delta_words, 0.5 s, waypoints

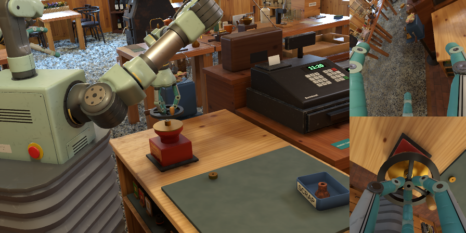R -81 509 1382, 1 100 1, 50 0 -87, 15, tips 0 -14 147, 15 9 147, -13 8 146. L -513 289 1525, 55 50 67, 72 11 -68, 142, tips 0 82 147, 71 -41 147, -71 -41 147. Base. Camera 1590, -4 36 93, 100 10 0

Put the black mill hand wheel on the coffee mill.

R left 1 down 7 tipright 1 close 15t500513494i482487489m515492491 L right 0 B500500500
